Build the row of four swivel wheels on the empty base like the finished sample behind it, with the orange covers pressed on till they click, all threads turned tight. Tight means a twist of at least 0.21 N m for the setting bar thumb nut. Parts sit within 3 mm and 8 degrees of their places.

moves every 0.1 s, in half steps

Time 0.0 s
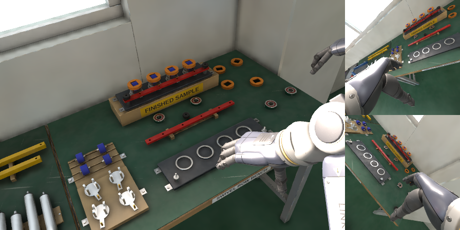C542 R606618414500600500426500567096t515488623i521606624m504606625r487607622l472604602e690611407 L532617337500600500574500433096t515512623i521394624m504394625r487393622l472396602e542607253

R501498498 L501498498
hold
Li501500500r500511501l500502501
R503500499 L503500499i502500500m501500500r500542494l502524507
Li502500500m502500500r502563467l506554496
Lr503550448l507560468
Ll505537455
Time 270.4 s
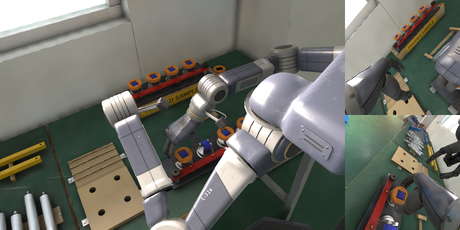C542 R495670396500600499408500461052t515512624i524579625m506580625r490540564l479539558e583625450 L459649399500600500525500403066t515494625i524413626m506412625r490460566l478461560e489631308

R503496499t502522497i499490499m500490498r500500497l501501497
Ri499489499r500500497
R503496499r500500497l500500498
Rr500500497l500500498
hold
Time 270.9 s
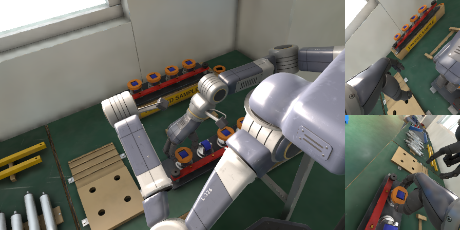C542 R495670396500600499408500461051t515513624i524579625m506580625r490540560l479540554e583625450 L459649399500600500525500403066t515494625i524413626m506412625r490460566l478461560e489631309

Rr500501497l500501498
hold
Rt501516498i499492499m500492499
Rt500506500i500497500m500497500r500500501
R503500499t500499500i500501500m500501500r500499501l500499501
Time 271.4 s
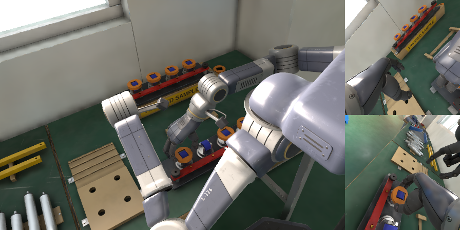C542 R495670396500600499408500461052t515512624i524579625m506580625r491541557l479541552e583625450 L459649399500600500525500403066t515494625i524413626m506412625r490460566l478461560e489631308

Rt500498500i500502500m500502500r500499501
R503496499t500497500i500503500m500503500
R503472499500504500500t500497500i500504500m500504500e494480504
R504444501500508500500t500497500i500505500m500504500r500500503l500500503e491466507
R506410507502516501500r500500504e488452508
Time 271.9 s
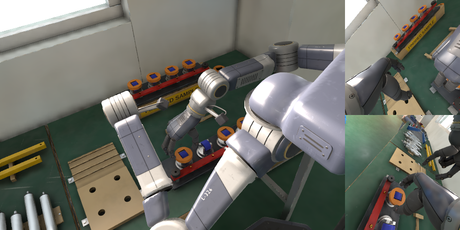C542 R495664396500600499407500464061t515508625i524584626m506585625r491540559l478540554e583621451 L459649399500600500525500403066t515494625i524413626m506412625r490460566l478461560e489631308

R510388519500522500500i499502500r500499503l501499503e492442514
R522402554500524500500r500500502l501499503
R536432591500526500500t500498500i500502500m500503500r500500502
R544464615500526500500i500502500l500500502
R547486623500526500500m500502500r499500502e572498551
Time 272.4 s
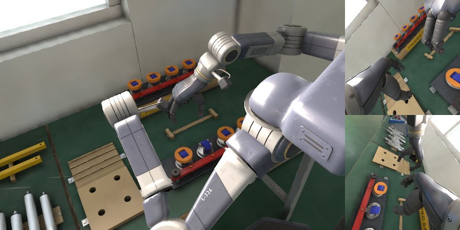C542 R501643414500600500401500487067t515506625i524587626m506588625r491540564l479539558e590612461 L459649399500600500525500403066t515494625i524413626m506412625r490460566l478461560e489631309

R548498626501526498500l500500501
R547498623501526498500r500500502
R547498623500526500500r500501501
R546498625500526500500r500501501e569500526
R548498626501526498500
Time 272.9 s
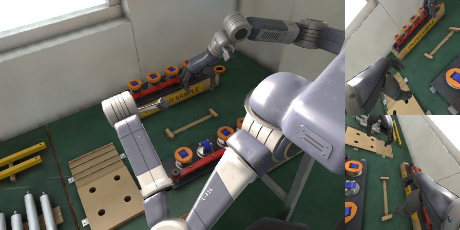C542 R513642449500600499401500512068t515505625i524588626m506588625r490540566l479539559e611613471 L459649399500600500525500403066t515494625i524413626m506412625r490460566l478461560e489631308

R548498626503526499500
R546498625502526501500
R546496625500528500500
R546498625500526500500e542492508
R546498625502526501500
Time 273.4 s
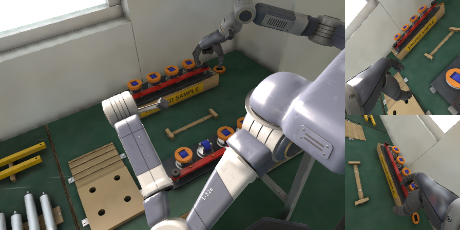C542 R525642484500600499407500536068t515505625i524588626m506588625r490540566l479539559e625613474 L459649399500600500525500403066t515494625i524413626m506412625r490460566l478461560e489631308

R548496626502526501500
R548496626502526501500
R546498625500526500500e507486503
R547502623500526500500e499482504
R544526613503524499500e494496500
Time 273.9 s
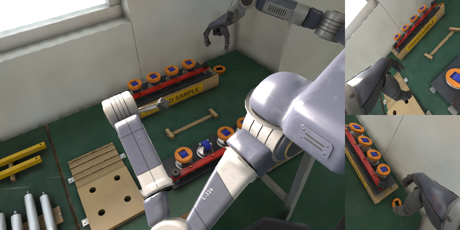C542 R538642519500600499419501558068t515505625i524588626m506588625r490540566l479539559e629611475 L459649399500600500525500403066t515494625i524413626m506412625r490460566l478461560e489631308

R537556598503520499500e486512497
R524590561502512501500e492534493
R512608526
R502596505
R501570496
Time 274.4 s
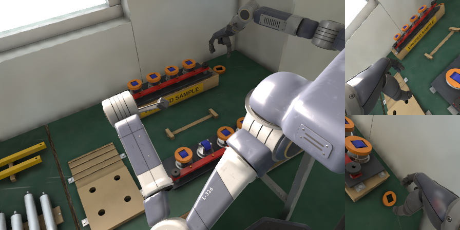C542 R543664534500600500425500566068t515505625i524588626m506588625r490540566l479539559e627619473 L459649399500600500525500403066t515494625i524413626m506412625r490460566l478461560e489631308

R501538496
R503514499
R501502498
hold
hold
hold
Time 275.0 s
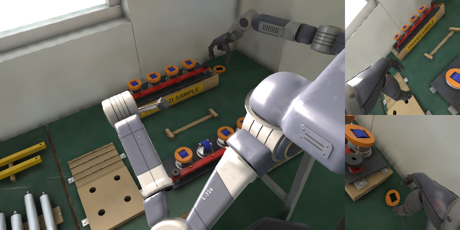C542 R543670534500600500425500566068t515505625i524588626m506588625r490540566l479539559e627622472 L459649399500600500525500403066t515494625i524413626m506412625r490460566l478461560e489631308

R501518496
R501538496
R503550499
R503552499
R501542498
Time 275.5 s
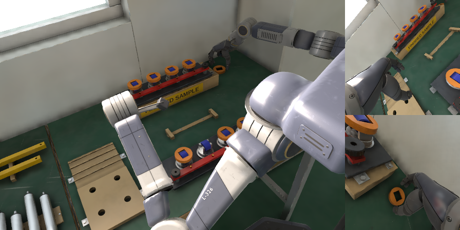C542 R543680534500600500425500566068t515505625i524588626m506588625r490540566l479539559e626627471 L459649399500600500525500403066t515494625i524413626m506412625r490460566l478461560e489631308

R501526498
R503510499
R503502497500500500500
hold
hold
R503498499500498500500t500503500i500496500m500496500
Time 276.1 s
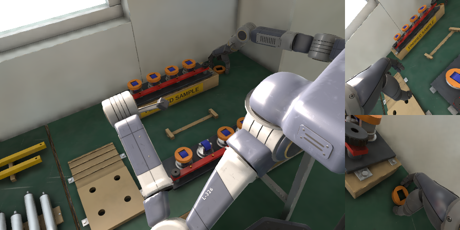C542 R543683534500600500424500565068t515505625i524588626m506589625r490540566l479539559e625628470 L459649399500600500525500403066t515494625i524413626m506412625r490460566l478461560e489631308

Rt500511500i500489500m500488500
Rt500511500i500489500
Rt500503500i500499500m500499500
R504500500500502500500t501509499i500498499m500498499r500500498l500501499
R504498500t501517498i499494499m500494498r500500497l501500497
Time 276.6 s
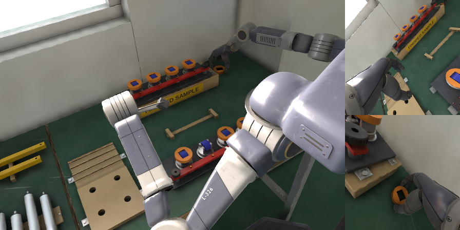C542 R543683534500600500424500565054t515512625i524581625m506582625r490540566l479539559e625628470 L459649399500600500525500403066t515494625i524413626m506412625r490460566l478461560e489631308

R503496499t501519497i499491499m500491498r500500497l501501497
R501488498t501520497i499488499m500488498r500500497e499488504
R501468498500498500500r500500497l501500498e503480508
R504444495500492500500t501520497r500500497l500500498
R506418479500476500500r500500497l500500498
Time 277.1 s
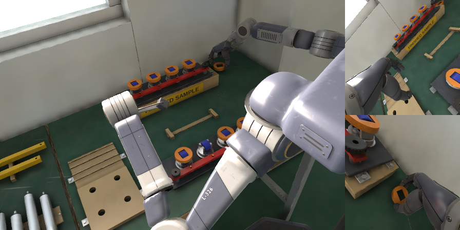C542 R543677533500600500423500563051t515514624i524580625m506580625r490540561l479539555e627625471 L459649399500600500525500403066t515494625i524413626m506412625r490460566l478461560e489631308

R508402456500460500500
R514422420500452500500r500501497l500501498e545490505
R518454387499450502500e557510496
R520480370498450499500e554524488
R518492368498448499500r499501499l500501499e542528486
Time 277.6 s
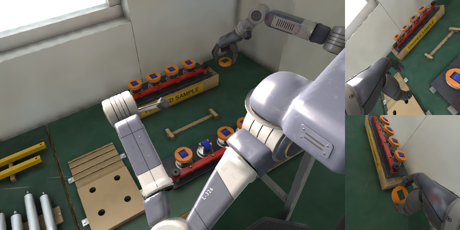C542 R546660510500600501403500526051t515514624i524579625m506580625r490541557l479541552e640625471 L459649399500600500525500403066t515494625i524413626m506412625r490460566l478461560e489631308

R517496367498448499500e534526485
R511496365498450499500e524522488
R502496366498450499500r500501499e508518490
R493496367498448499500e493514495
R482496367498448499500e474508501
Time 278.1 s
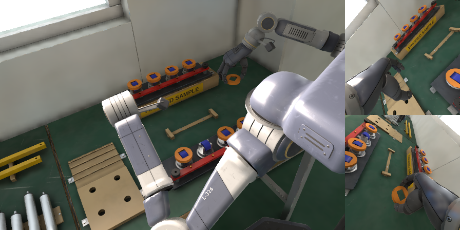C542 R548659478500600501401500484051t515514624i524579625m506580625r490542556l478541551e645630468 L459649399500600500525500403066t515494625i524413626m506412625r490460566l478461560e489631308

R471496369498450499500e457502505
R461494374497450501500e438498506
R453494377498450499500e421494504
R443494382498450499500e405488502
R435494385499450502500e393484495
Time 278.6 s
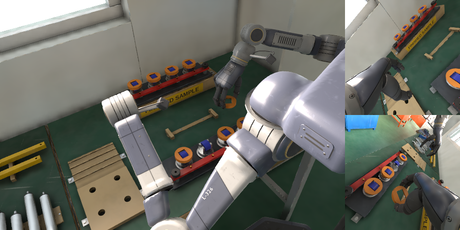C542 R536658440501600500423501436051t515514624i524579625m506580625r490542556l478541551e626629470 L459649399500600500525500403066t515494625i524413626m506412625r490460566l478461560e489631308

R431496388499450502500e384482484
R430494392500452500500e380478471
R433494395500452500500e383478459
R438498404499456502500e393482450
R458516430499470502500e428494458
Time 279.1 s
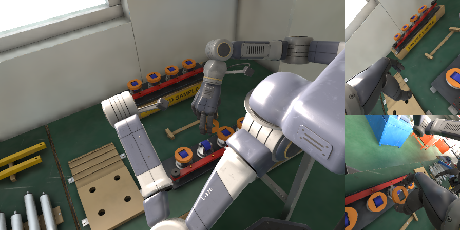C542 R517657411501600501460501408051t515514624i524579625m506580625r490542556l478541551e595623461 L459649399500600500525500403066t515494625i524413626m506412625r490460566l478461560e489631308

R478534462499486502500e466508472
R493530485e490512488
R501518496
R504508501
R502504501
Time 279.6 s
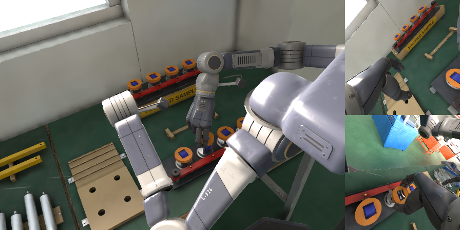C542 R514663406500600500466500406051t515514624i524579625m506580625r490542556l478541551e591625457 L459649399500600500525500403066t515494625i524413626m506412625r490460566l478461560e489631308

R503502499
hold
hold
hold
R504506501498500499500
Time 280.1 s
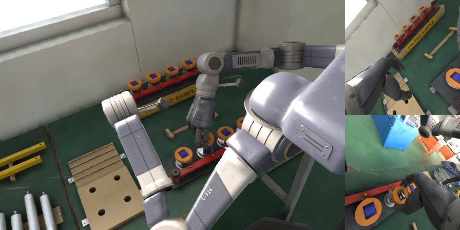C542 R514664406500600500466500406051t515514624i524579625m506580625r490542556l478541551e591625457 L459649399500600500525500403066t515494625i524413626m506412625r490460566l478461560e489631308

R506514502498502499500
R504520500
R504520500
R503516499
R503512499
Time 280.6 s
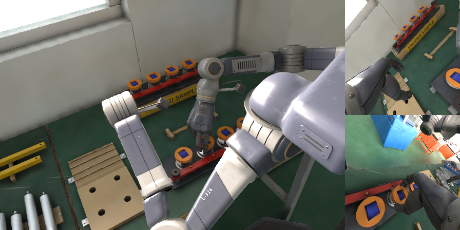C542 R514669407500600499465500406051t515514624i524579625m506580625r490542556l478541551e592628456 L459649399500600500525500403066t515494625i524413626m506412625r490460566l478461560e489631308

R503508499
hold
hold
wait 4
Rt501511499i499494500m500494499
Rt501500500i500499500m500499500
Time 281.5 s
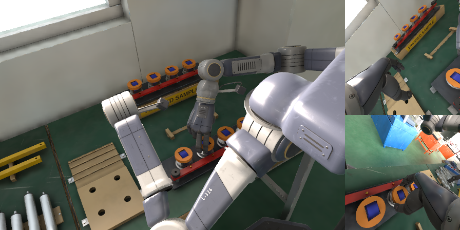C542 R514670407500600499465500406052t515513625i524580626m506581625r490542556l478541551e592629456 L459649399500600500525500403066t515494625i524413626m506412625r490460566l478461560e489631308

Rt500498500i500501500m500501500
Rt500498500i500503500m500503500
R503486499t500497500i500504500m500504500
R503474499t500504500i499498500m500498500r500498510l501498508
R503480499t501513499i499493499m500493499r500498508l501498507
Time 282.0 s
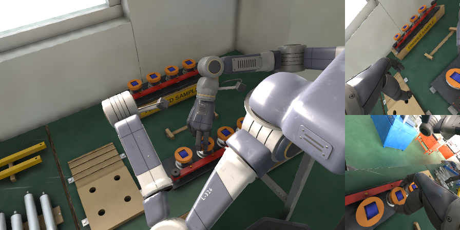C542 R514667407500600500465500406054t515513625i524581626m506582625r490541561l479540556e592627456 L459649399500600500525500403066t515494625i524413626m506412625r490460566l478461560e489631308

R500492500t501520497i499489499m500489498r500500503l500499503
R500498500t500504500i500496500m500495500r500500503l500500502
Rt499499501i501496501m500497501
Rt499498501i501500500m500500501
Rt501510498i500495499m500496499r500500499l500500499
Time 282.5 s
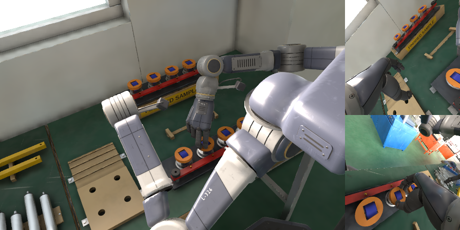C542 R513666407500600499465500406037t515522624i524573626m506574625r490540566l479539559e591627456 L459649399500600500525500403066t515494625i524413626m506412625r490460566l478461560e489631308

Rt500502500i500498500m500499500r500499500l500500501
R503500499t500497500i500500501m500499500r500500501
R503506499m500500501r500500501
R503514499i500501500
R503518499
